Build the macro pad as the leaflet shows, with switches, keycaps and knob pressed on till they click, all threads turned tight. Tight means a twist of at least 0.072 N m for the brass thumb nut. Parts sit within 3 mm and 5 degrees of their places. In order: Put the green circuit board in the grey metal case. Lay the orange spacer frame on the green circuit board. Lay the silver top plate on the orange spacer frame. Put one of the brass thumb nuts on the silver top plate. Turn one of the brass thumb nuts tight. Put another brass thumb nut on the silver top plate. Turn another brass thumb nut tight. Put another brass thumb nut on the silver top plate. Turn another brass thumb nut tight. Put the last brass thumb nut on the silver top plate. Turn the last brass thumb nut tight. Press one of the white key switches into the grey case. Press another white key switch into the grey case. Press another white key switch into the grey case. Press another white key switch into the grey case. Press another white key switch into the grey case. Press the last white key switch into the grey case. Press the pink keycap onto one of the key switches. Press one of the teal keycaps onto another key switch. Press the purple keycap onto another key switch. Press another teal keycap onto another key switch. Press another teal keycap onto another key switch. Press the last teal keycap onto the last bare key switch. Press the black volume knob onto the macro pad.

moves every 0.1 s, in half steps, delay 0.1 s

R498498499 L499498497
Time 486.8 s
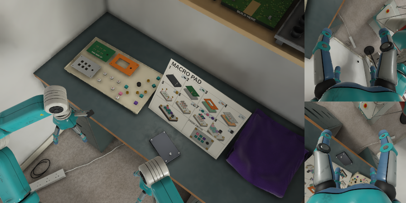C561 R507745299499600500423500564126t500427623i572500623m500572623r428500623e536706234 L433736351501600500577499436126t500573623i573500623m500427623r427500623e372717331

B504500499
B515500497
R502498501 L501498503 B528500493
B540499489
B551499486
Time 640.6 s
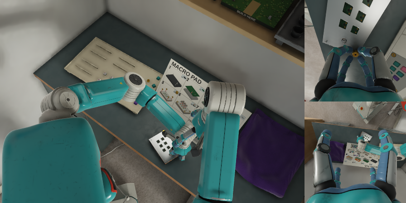C561 R539672316499600500475500597126t500427623i572500623m500572623r428500623e524650253 L542801348500600499471501596021t500517623i517500623m500483624r483500623e487733395

hold
hold
Lt500496500i495500500m500505500r505500500
L498496499t500495500i494500500m500506500r506500500
Lt500495500m500506500r506500500
Lt500495500i494500500m500506500r506500500
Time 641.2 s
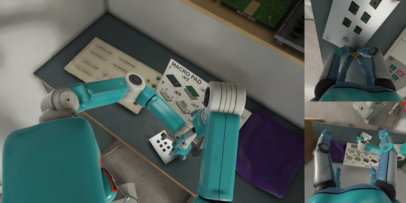C561 R539672316499600500475500597126t500427623i572500623m500572623r428500623e524650253 L542801349500600498466501594016t500514623i514500624m500485624r485500624e486733394

Lt500500499i499500499m500507499r502500499
Lt500496497i493500496m500507496r507500496
Lt500492495i487500493m500512493r512500493
Lt500488494i483500491m500515490r516500491
hold
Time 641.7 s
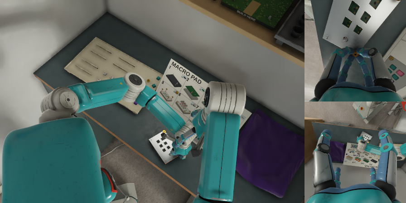C561 R539672316499600500475500597126t500427623i572500623m500572623r428500623e524650253 L542801349500600498466502594010t500513623i512500623m500489624r488500623e486733394

hold
L497496501500508500500
L497496501500550500500t500490495
L498496499500596500500
L498496499500616500500
L497496501500620500500
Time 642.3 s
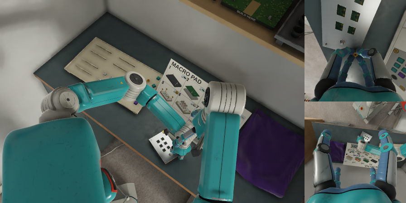C561 R539672316499600500475500597126t500427623i572500623m500572623r428500623e524650253 L542801349500600499501501600009t500512623i512500623m500489623r489500623e487731395

L499496502500622500500
L499496502499622502500
L500496500499622502500
L500496500500622500500
L500496500500622500500
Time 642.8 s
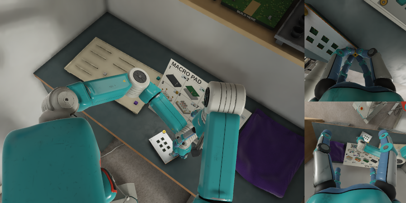C561 R539672316499600500475500597126t500427623i572500623m500572623r428500623e524650253 L542801349498600500590502543009t500512623i512500623m500489623r489500623e491725395

L500496500500620500500
L500496500499622502500
L500496500499622502500
L498496499497622501500
L498496499498622499500
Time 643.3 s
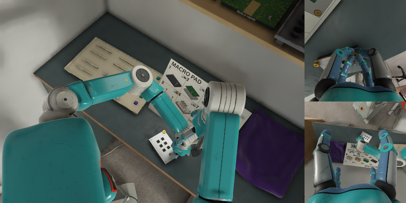C561 R539672316499600500475500597126t500427623i572500623m500572623r428500623e524650253 L542801349499600502578502437009t500512623i511500623m500489623r489500623e493721395

L498496499500620500500
L498496499500622500500
L498496499499622502500
L498496499499622502500
L498496499499622502500
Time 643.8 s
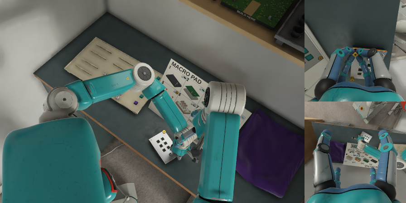C561 R539672316499600500475500597126t500427623i572500623m500572623r428500623e524650253 L542801349501600501477501403009t500512623i512500623m500489623r489500623e495716395

L498496499500622500500
L498496499500620500500
L496496499499622502500t500492496i488501494m500511494r512501494
L496496501499622502500t500497499i496500498m500504498r504500498
L496498501500606500500t500501500i501500500m500499500r499500500
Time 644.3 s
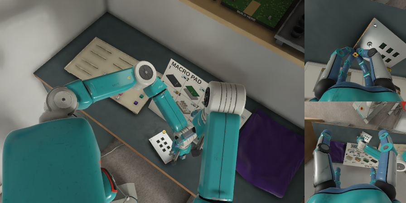C561 R539672316499600500475500597126t500427623i572500623m500572623r428500623e524650253 L542801349502600500402501478010t500512623i512500624m500489623r489500623e496713395

L497496501500522500500t500502500i502500500m500498500r498500500
L498496499500432500500t500504500i503500500m500497500r497500500
L498498499500388500500t500504500i503500500m500497500r496500500
L498498499501380498500t500502500m500498500
L498498499503378499500t500501500i502500500m500498500r497500500
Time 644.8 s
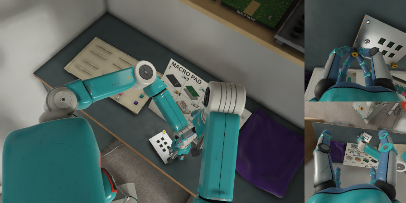C561 R539672316499600500475500597126t500427623i572500623m500572623r428500623e524650253 L541801349501600500403501475017t500516623i515500624m500485624r485500623e496713395

L498498499500378500500
L501496498501378498500i501500499
L500496500501378498500
L498498499501380498500
L498498499501378498500
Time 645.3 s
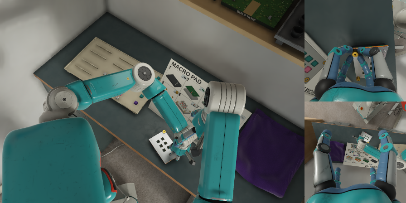C561 R539672316499600500475500597126t500427623i572500623m500572623r428500623e524650253 L542801349500600501491501400020t500517623i517500623m500483624r483500623e494718395

L498498499500378500500
L500496500500378500500
L500496500501378498500
L498496499501378498500e496510501
L498498499501378498500
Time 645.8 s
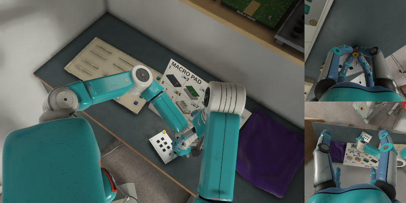C561 R539672316499600500475500597126t500427623i572500623m500572623r428500623e524650253 L542801349499600501580501439020t500517623i517500623m500483624r483500623e493721395

L498498499501378498500
L498498499500378500500
L499496497500388500500
L498496499502428501500
hold
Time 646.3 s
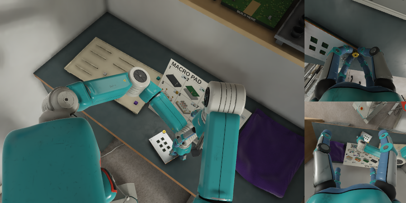C561 R539672316499600500475500597126t500427623i572500623m500572623r428500623e524650253 L542801349498600499590502544020t500517623i517500623m500483624r483500623e491725395

L500498500500496500500
hold
L498498499500492500500
L498496499501450498500
L498496499501406498500
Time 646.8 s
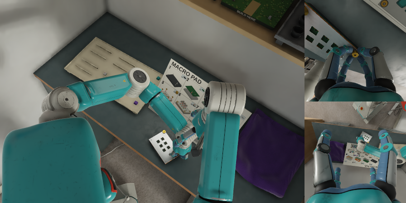C561 R539672316499600500475500597126t500427623i572500623m500572623r428500623e524650253 L542801349498600499583502556020t500517623i517500623m500483624r483500623e490726395

L498498499501384498500
L499498497501378498500
L499496497500380500500
L498496499500386500500
L499498502500428500500
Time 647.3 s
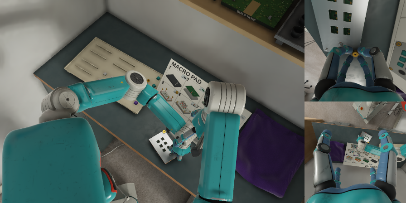C561 R539672316499600500475500597126t500427623i572500623m500572623r428500623e524650253 L542801348500600498498502600020t500517623i517500623m500483624r483500623e487731395

L500498500501474498500
hold
L498498499500500500500
Lt500496500i496500500m500505500r505500500
L498496499t500495500i495500500m500506500r506500500
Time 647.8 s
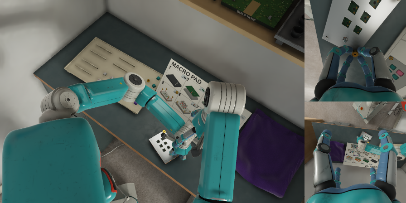C561 R539672316499600500475500597126t500427623i572500623m500572623r428500623e524650253 L542801349500600498466502594020t500517623i517500623m500483624r483500623e486733394

Lt500495500m500506499
Lt500495500i495500500m500507499r506500499
Lt500500499i495500500m500502499r506500499
Lt500494497i493500497m500508496r508500496
Lt500485491i480500487m500521486r520500487
Lt500477485i470500476m500531476r530500476
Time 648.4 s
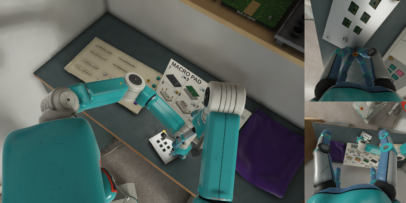C561 R539672316499600500475500597126t500427623i572500623m500572623r428500623e524650253 L542801349500600498466502594012t500513624i513500624m500488624r488500624e486733395

Lt500476483i468500474m500533473r532500474
Lm500532474r530500476
L498494499500508500500t500478484
L498494499500546500500
L498496499500586500500t500478485i468500474
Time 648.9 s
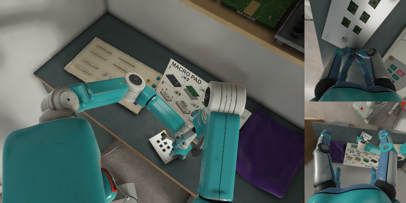C561 R539672316499600500475500597126t500427623i572500623m500572623r428500623e524650253 L542801349500600498468502595008t500511622i512500623m500490623r491500622e486733394

L498496499500608500500
L497496501500612500500
L497498501500612500500
L497500501500612500500
L499500504500610500500
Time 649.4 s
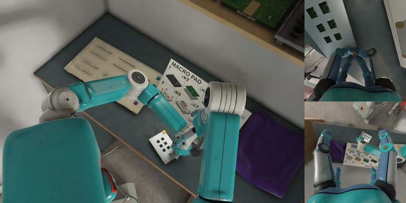C561 R539672316499600500475500597126t500427623i572500623m500572623r428500623e524650253 L542801348499600499557502582008t500511622i512500623m500489623r491500622e489728395

L499500504500612500500
L499500504502612501500
L499500504502612501500
L501500504500612500500
L501500504499612502500i468500473m501532474r528500477
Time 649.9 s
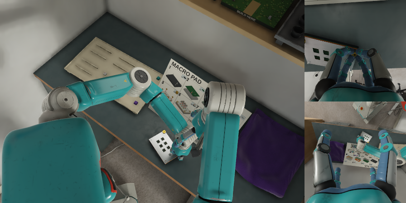C561 R539672316499600500475500597126t500427623i572500623m500572623r428500623e524650253 L541802348499600501600501494008t500511622i512500623m500489623r491500622e492723395

L501500504500612500500m501532474
L501500504500606500500m502532474r529500477
L501500503500582500500i469500475m502532474r531500476
L501500503500556500500m501532474
L501500503500540500500m501532474
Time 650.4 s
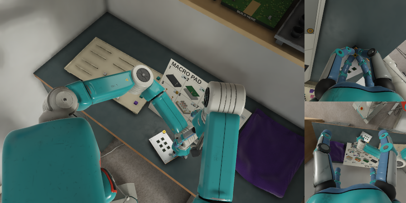C561 R539672316499600500475500597126t500427623i572500623m500572623r428500623e524650253 L541802348499600501554502416008t500511622i511500622m500489623r489500623e494720394

L501500503500538500500m501532475
L500500500500538500500m501530476
L501500498500536500500i471500476m501529477
L500498500500498500500m501528478
Lm501528477
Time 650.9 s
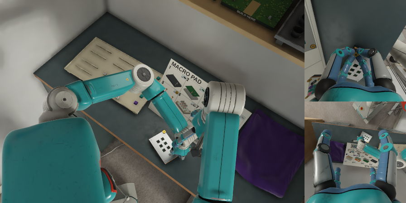C561 R539672316499600500475500597126t500427623i572500623m500572623r428500623e524650253 L541802349499600502522502403008t500513623i510500622m500491622r489500623e495718395

Lm501528478
hold
hold
L500498500500520500500
L498498499500540500500
L498498499500548500500
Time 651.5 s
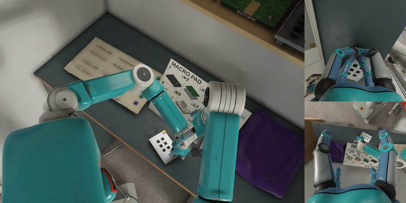C561 R539672316499600500475500597126t500427623i572500623m500572623r428500623e524650253 L541802349499600501524501403008t500513623i510500622m500491622r489500623e494718395

L498498499500544500500
L498498499500528500500t500475483i471501477m501528479r531501475
L498498499500486500500i471501477m501527479r531501475
Li471502477m501527479r531502475
Li471502477m501527479r531502475
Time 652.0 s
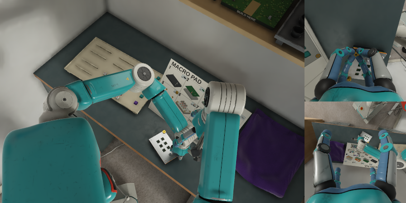C561 R539672316499600500475500597126t500427623i572500623m500572623r428500623e524650253 L542802349500600501502501400008t500513623i510500622m500492622r489500623e495717395

Li471502477m501527479r531502475
Li471502477m501527479r531502475
L498496499t500485492i482501489m500516490r519501488
L498494499t500499499i498500499m500502499r502500499
L498492499t500501500i501500500m500499500r499500500
L498488499t500502500i502500500m500498500r498500500
L498480499500496500500t500503499i503500499m500497499r497500499
L500468500500488500500
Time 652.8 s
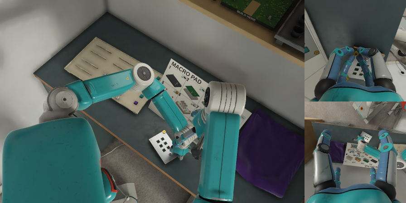C561 R539672316499600500475500597126t500427623i572500623m500572623r428500623e524650253 L541801349500600501506501400013t500516624i513500623m500490623r487500623e494717395

L492458504500478500500t500501500i502500500m500495500r496500500
L479446514501466498500i502500501m500495501
L454448534501452498500i502500501
L425464558500440500500
L404484572500432500500
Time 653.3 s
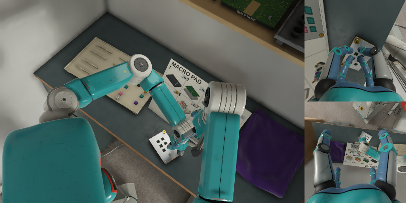C561 R540672316499600500475500597126t500427623i572500623m500572623r428500623e524650253 L537790353500600501531501405019t500517624i516500622m500484622r483500623e491711403

L396494578500430500500
L394496578500428500500
L396496578500428500500
L395498580500428500500
L396498583500428500500
